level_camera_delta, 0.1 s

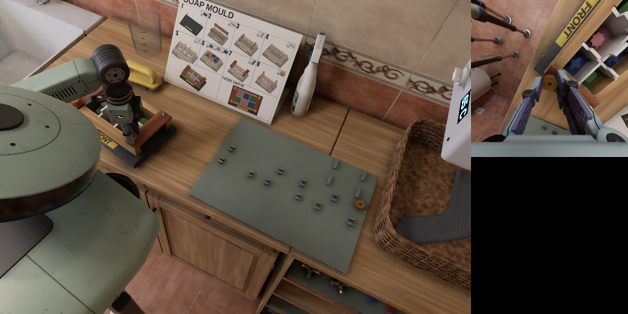R -240 794 612, 0 100 0, -4 0 100, 25. Base. Camera 911, 6 82 57, 100 -7 0

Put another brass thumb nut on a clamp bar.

R500501500500500500475 B500500500
